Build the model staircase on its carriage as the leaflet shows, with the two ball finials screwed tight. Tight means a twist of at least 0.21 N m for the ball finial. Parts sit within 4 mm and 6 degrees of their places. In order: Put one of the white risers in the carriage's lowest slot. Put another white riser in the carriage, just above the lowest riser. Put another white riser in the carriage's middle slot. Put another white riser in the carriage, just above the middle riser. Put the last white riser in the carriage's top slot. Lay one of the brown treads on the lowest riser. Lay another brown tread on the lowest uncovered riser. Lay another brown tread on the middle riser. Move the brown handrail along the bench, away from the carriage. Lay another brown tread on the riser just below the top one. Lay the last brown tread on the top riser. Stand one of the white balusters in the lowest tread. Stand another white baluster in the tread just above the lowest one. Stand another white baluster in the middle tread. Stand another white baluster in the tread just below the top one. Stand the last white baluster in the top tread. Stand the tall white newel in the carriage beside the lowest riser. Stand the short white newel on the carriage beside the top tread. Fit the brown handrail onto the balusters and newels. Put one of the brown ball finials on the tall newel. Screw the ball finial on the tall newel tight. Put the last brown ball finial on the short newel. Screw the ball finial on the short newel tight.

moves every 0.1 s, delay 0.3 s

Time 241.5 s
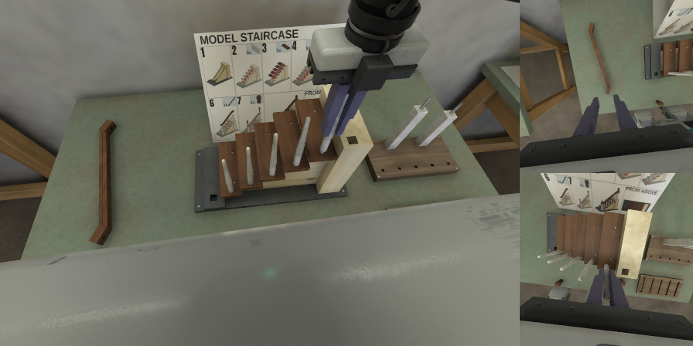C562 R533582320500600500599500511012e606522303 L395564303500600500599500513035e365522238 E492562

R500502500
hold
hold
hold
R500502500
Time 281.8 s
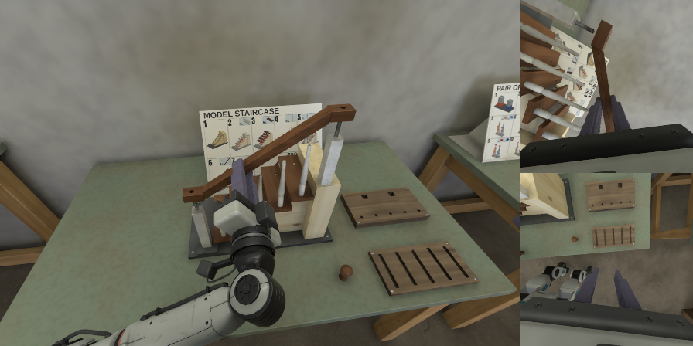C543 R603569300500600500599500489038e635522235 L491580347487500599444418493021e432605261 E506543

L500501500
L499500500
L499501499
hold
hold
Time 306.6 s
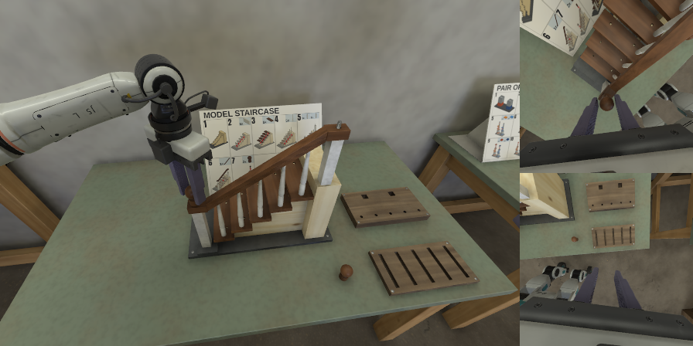C543 R603569300500600500599500489038e635522235 L462598341500600499587500450040e401541299 E506543

L500501500500447500500
L500501500500447500500
L500500500500447501500e501497501
L500499500500446501500
L500499500500446500500
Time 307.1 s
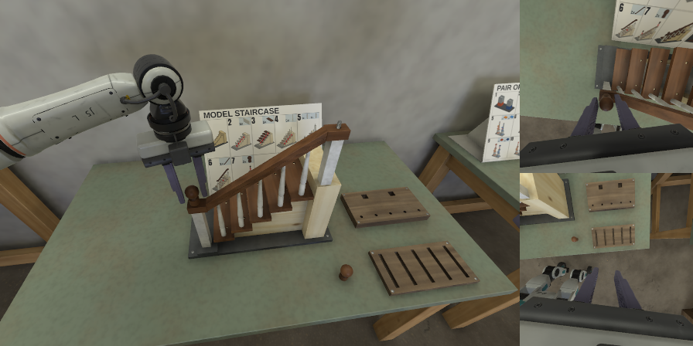C543 R603569300500600500599500489038e635522235 L462598340500600500588500548040e400542299 E506543

L500501500500449500500
L500501500500458500500
L501500500500470500488
L500500500500484500500
hold
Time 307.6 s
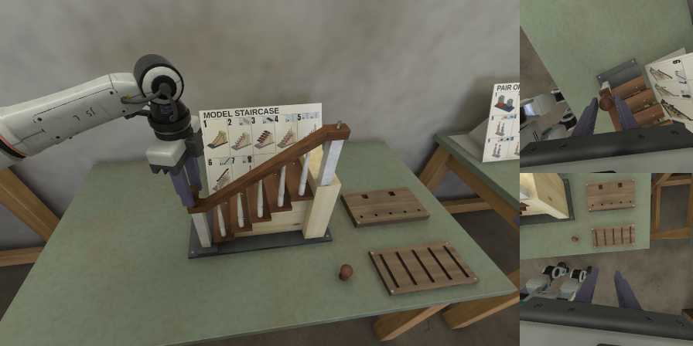C543 R603569300500600500599500489038e635522235 L462598340500600500507500600040e401542299 E506543

hold
L500500500500500500495
hold
hold
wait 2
L500500500500511500500
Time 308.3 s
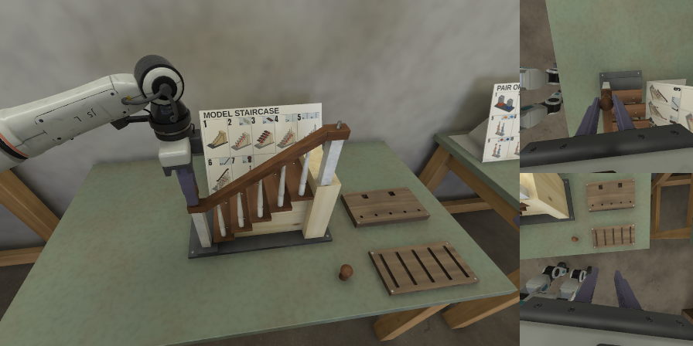C543 R603569300500600500599500489038e635522235 L462598340500600500479500598030e401543299 E506543

L500500500500524500500
L500500500500538500500
L500500500499548500500
L500500500499552500500
L500500500500553500500
L500500499500554500500
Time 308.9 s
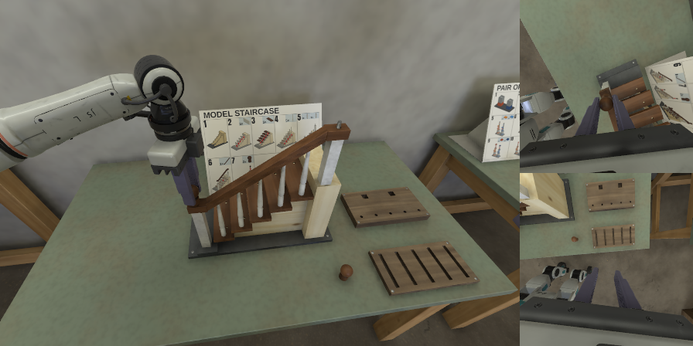C543 R603569300500600500599500489038e635522235 L462598341500600500522500598030e401542299 E506543

L500500500500554500500
L500500500500554500500
L500500500499553500500
L500500500500553500500
L500500500500553500500
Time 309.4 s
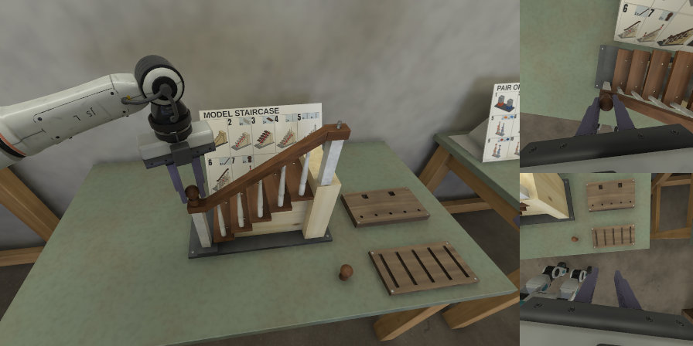C543 R603569300500600500599500489038e635522235 L462598340500600500594500533030e401542299 E506543

L500500500500554500500
L500500500500554500500
L500500500500553500500
L500500500500553500500
L500500500500554500500
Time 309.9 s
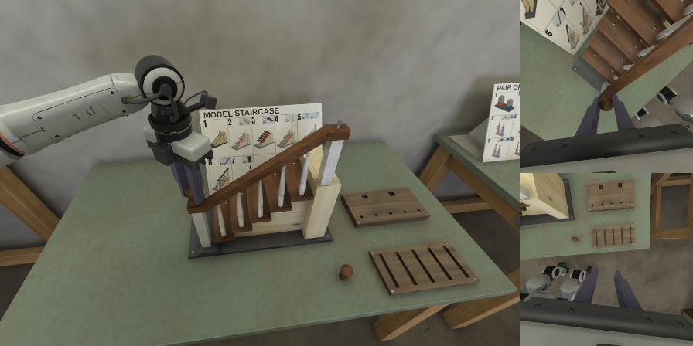C543 R603569300500600500599500489038e635522235 L462599340500600500578500438030e400541299 E506543

L500500500500554500500e499494500
L500500500500553500500
L499500500500553500500
L499500500499553500500
L500500501499553500500
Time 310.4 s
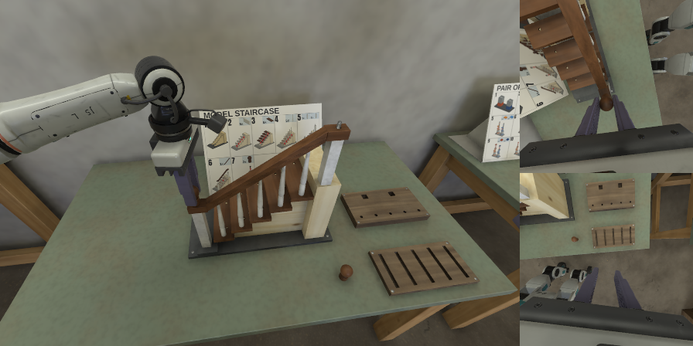C543 R603569300500600500599500489038e635522235 L462599340500600500488500401030e400540299 E506543

L500500500500554500500
L500500500500554500500
L500500500500553500500
L500500500500553500500
L500499500500554500500
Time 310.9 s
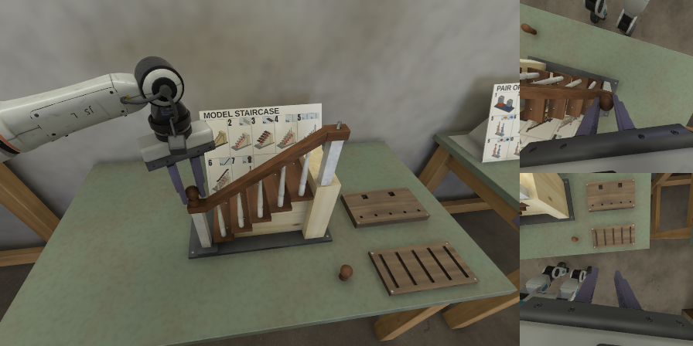C543 R603569300500600500599500489038e635522235 L462599340500600500410500457030e400539299 E506543

L500499500500552500500
L500499500500542500500
L500499500500530500510
L500499500500516500500
hold
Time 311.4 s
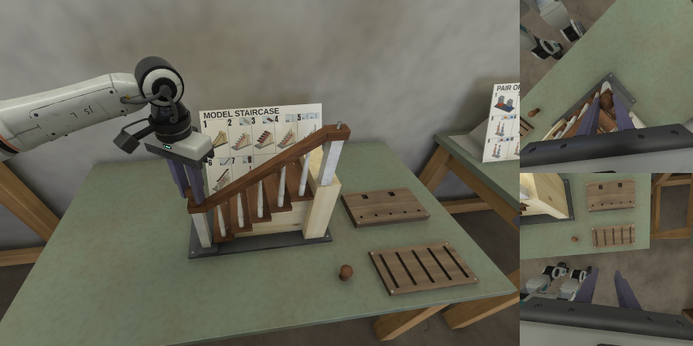C543 R603569300500600500599500489038e635522235 L462599340500600500414500551030e400539299 E506543

L500499500500501500500
hold
hold
hold
hold
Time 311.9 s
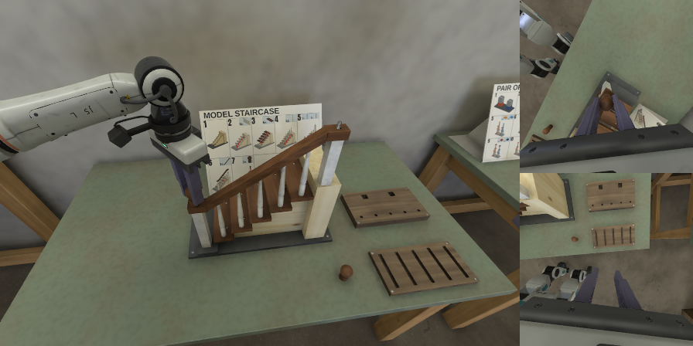C543 R603569300500600500599500489038e635522235 L462599340500600500427500568030e400539299 E506543

L500501500
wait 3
L500500500500489500500
L500500500500476500500
L500500500500462500500
L500500500500452500500
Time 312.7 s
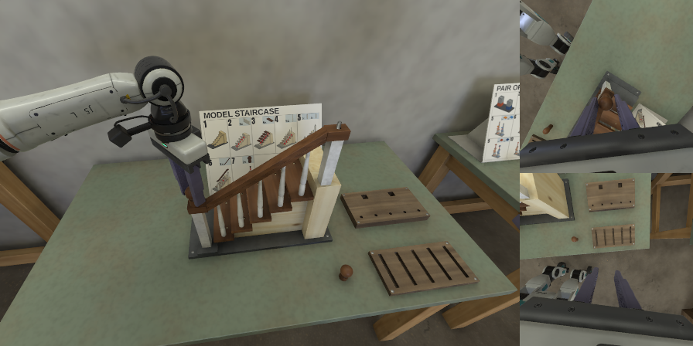C543 R603569300500600500599500489038e635522235 L462599341500600500425500566040e400539299 E506543

L500500500500448500500
L500500500500447501500e500499500
L500500500500446501500
L500500500500446500500
L500500500500447500500
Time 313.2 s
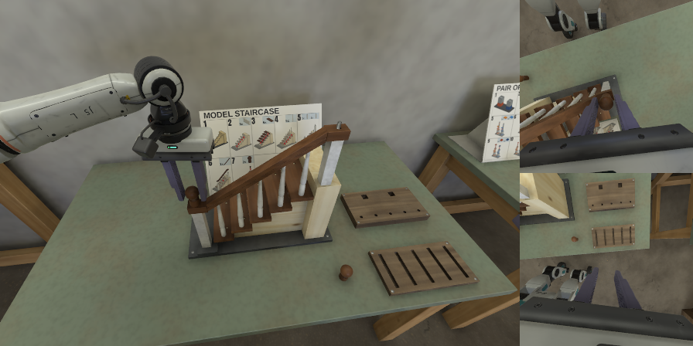C543 R603569300500600500599500489038e635522235 L462599340500600500400500491040e400539299 E506543

L500500500500447500500
L500500500500447500500
L500500500500447500500
L500500500500446500500e498498499
L500500500500446500500
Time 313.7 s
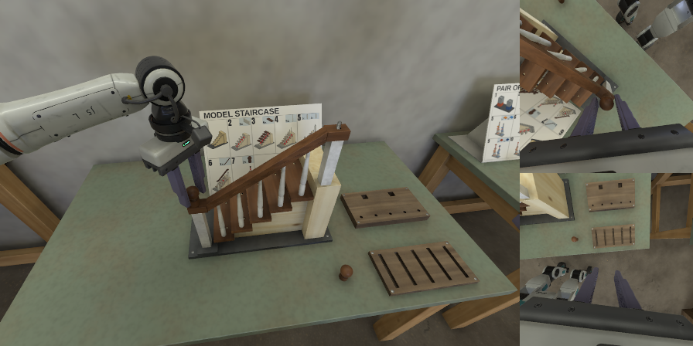C543 R603569300500600500599500489038e635522235 L462599341500600500455499411040e400540299 E506543

L500500500500447500500
L500500500500447500500
L500500500500447501500
L500500500500447501500
L500500500500446500500
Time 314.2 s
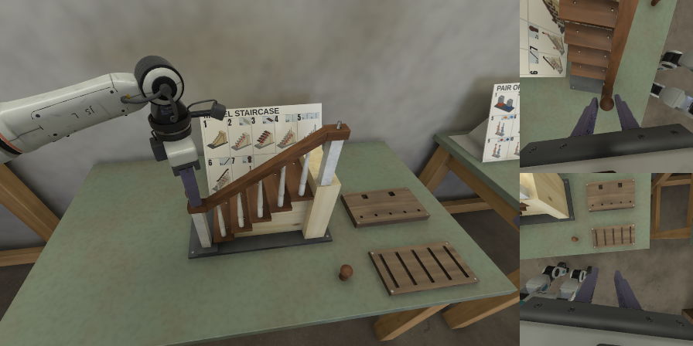C543 R603569300500600500599500489038e635522235 L462599341500600499552499415040e400540299 E506543

L500500500501446500500
L500500500500447500500
L500500500500447500500
L500500500500447501500
L500500500500447501500
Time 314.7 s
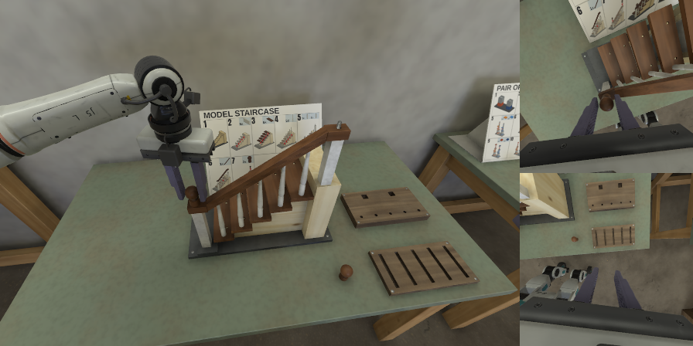C543 R603569300500600500599500489038e635522235 L462599340500600500600500499040e400541299 E506543

L500500500500447500500
L500500500500446500500
L500500500500446500500
L501500500500449500500e500499500
L500500499500458500500
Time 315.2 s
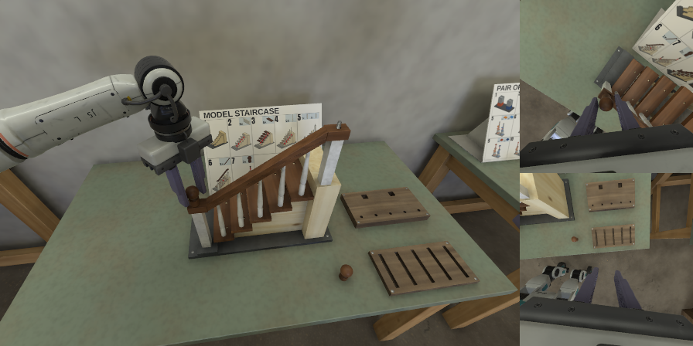C543 R603569300500600500599500489038e635522235 L462599340500600500554500584040e401543299 E506543

L500500500500470500487
L500501500500484500500
hold
hold
hold
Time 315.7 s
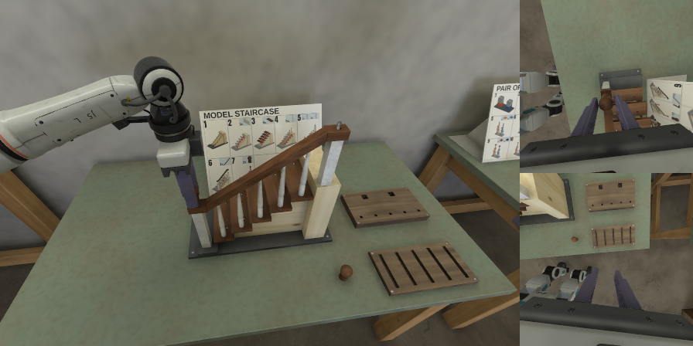C543 R603570300500600500599500489038e635522235 L462599341500600500481500598040e401543299 E506543

hold
L500501500500500500495
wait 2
L500500500499511500500
L500500500499524500500
L500501500500538500500
L500500499500548500500
L500500500500552500500
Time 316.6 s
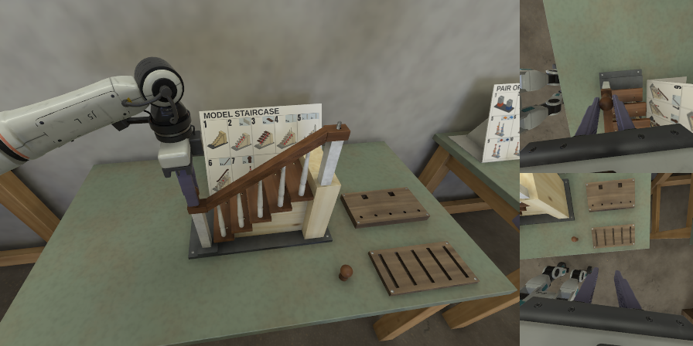C543 R603570300500600500599500489038e635522235 L462599341500600500485500599030e401543299 E506543

L500500500500553500500
L500500500500553500500
L499500500500554500500
L499500500500554500500
L500500500500553500500
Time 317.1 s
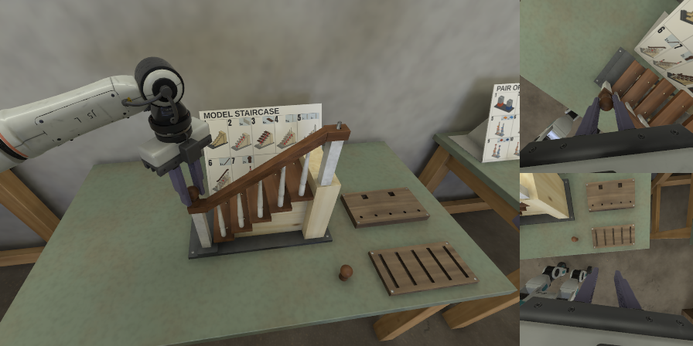C543 R603570300500600500599500489038e635522235 L462599340500600500566500575030e401543299 E506543

L500500500500553500500
L500500501500553500500
L500500501500554500500
L500500500500554500500
L500500500500553500500
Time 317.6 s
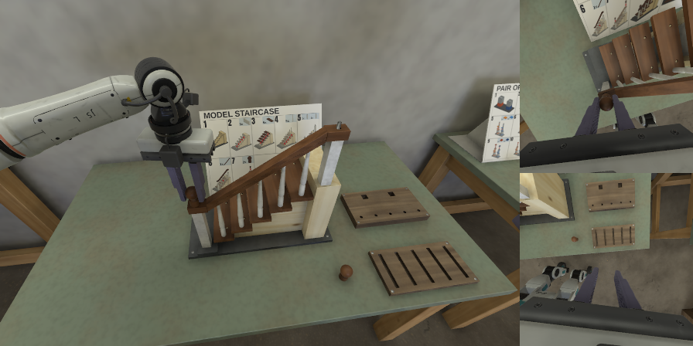C543 R603569300500600500599500489038e635522235 L462599340500600500599500484030e400542299 E506543

L500500500500553500500
L500500500500554500500
L500500500500554500500
L500500500500553500500e499495500
L500500500500553500500
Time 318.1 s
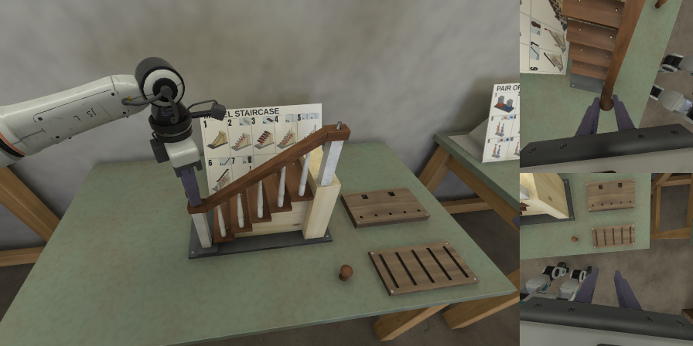C543 R603569300500600500599500489038e635522235 L462599340500600499538500408030e400541299 E506543

L500500500500554500500
L500500500500554500500
L500500500500553500500
L500500500500553500500
L500500500499553500500
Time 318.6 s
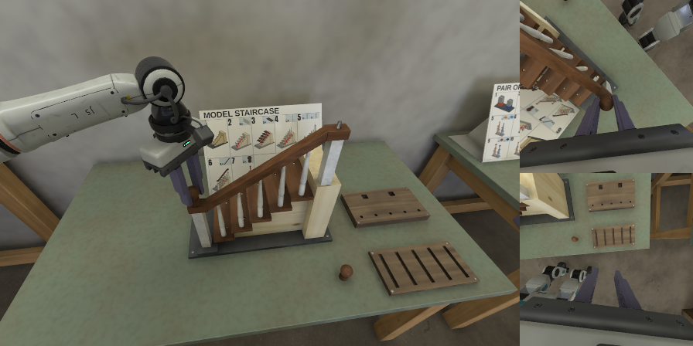C543 R603569300500600500599500489038e635522235 L462599340500600500442500419030e400539299 E506543

L500500500499553500500
L500500500500554500500
L500499500500552500500
L500499500500542500500
L500499500500530500510
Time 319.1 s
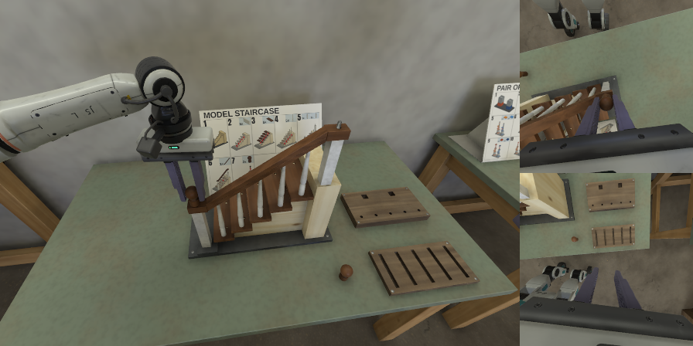C543 R603569300500600500599500489038e635522235 L462599340500600499400500506030e400539299 E506543

L500499500500517500500
hold
hold
hold
L500501500
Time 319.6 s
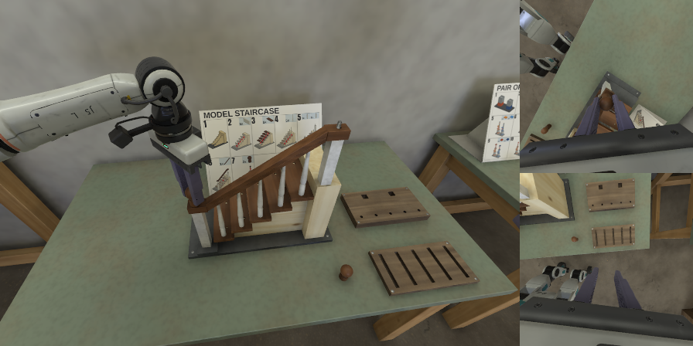C543 R603569300500600500599500489038e635522235 L462599340499600500426500568031e400539299 E506543

hold
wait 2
L500500500500489500500
L500500500500476500500
L500500500500462500500
L500500500500452500500e500499500
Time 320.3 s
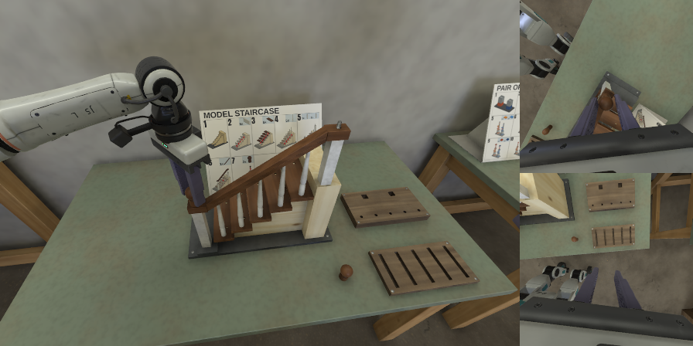C543 R603569300500600500599500489038e635522235 L462599340499600500425500566040e400539299 E506543

L500500500500448500500
L500500500500447500500
L500500500500446500500
L500500500500446500500
L500500500500447500500
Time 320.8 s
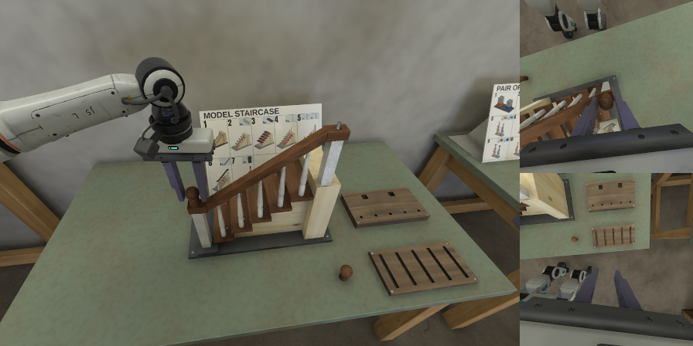C543 R603570300500600500599500489038e635522235 L462599340500600499400500491040e400539299 E506543

L500500500500447500500
L500500500500447500500
L500500500500447501500e501498501
L500500500500446501500
L500500500500446500500
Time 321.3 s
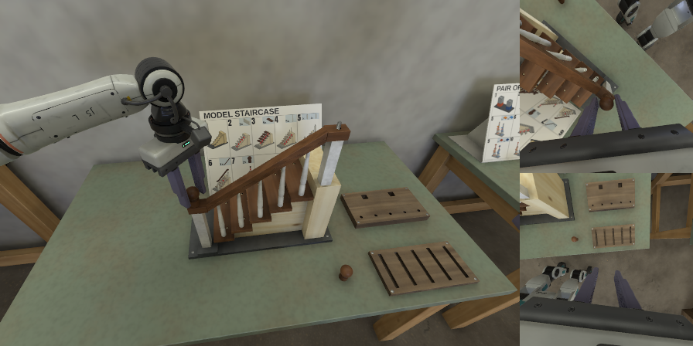C543 R603570300500600500599500489038e635522235 L462599340500600499455500411040e400540299 E506543

L500500500500447500500
L499500500500447500500
L500500500501447500500
L500500500500447500500
L500500500500446500500
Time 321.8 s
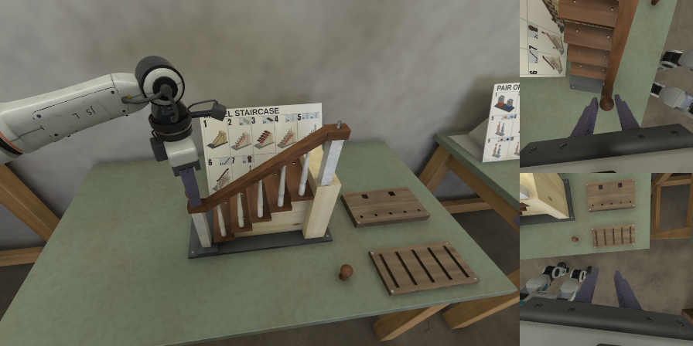C543 R603569300500600500599500489038e635522235 L462599340500600499552499415040e400540299 E506543

L500500500500446501500
L500500500500447501500
L500500500500447500500
L500500500500447500500
L500500500500447500500e500499500
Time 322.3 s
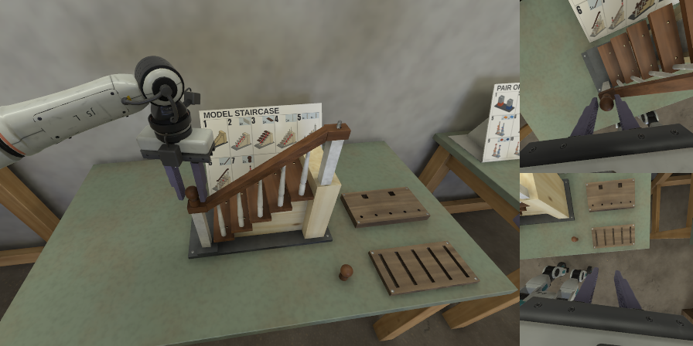C543 R603569300500600500599500489038e635522235 L462599340500600499600500499040e400541299 E506543

L500500500500447500500
L500500500500446501500
L500500500500446501500
L500500500500449500500
L500500500500458500500
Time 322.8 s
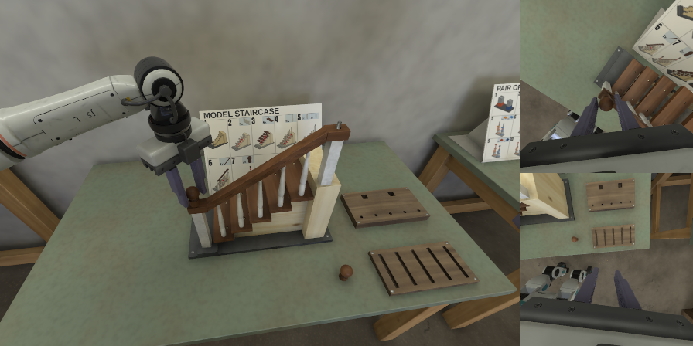C543 R603569300500600500599500489038e635522235 L462599340500600500554500584040e400542299 E506543

L500500500500470500487
L501501500500484500500
hold
hold
L500500500500500500500
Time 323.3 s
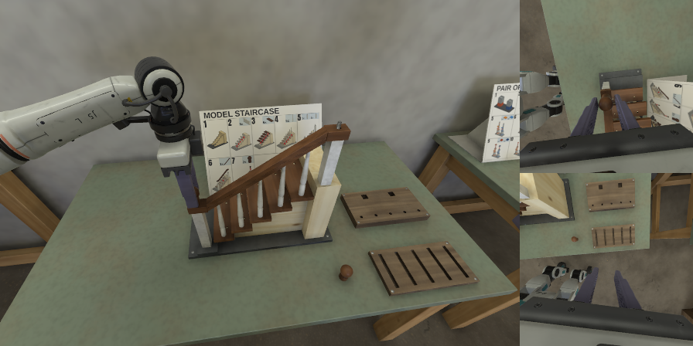C543 R603569300500600500599500489038e635522235 L462599341500600500481500598040e401544299 E506543

hold
L500500500500500500495
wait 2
L500500500500511500500
L500500500500524500500
L500500500500538500500
L500500500500548500500
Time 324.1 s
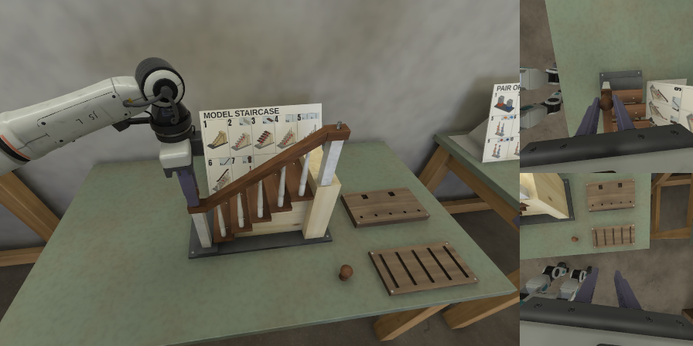C543 R603569300500600500599500489038e635522235 L462599341500600500481500598030e401544299 E506543

L500500500500552500500
L500500500500553500500
L500500500500554500500
L500500500500554500500
L499500500500553500500
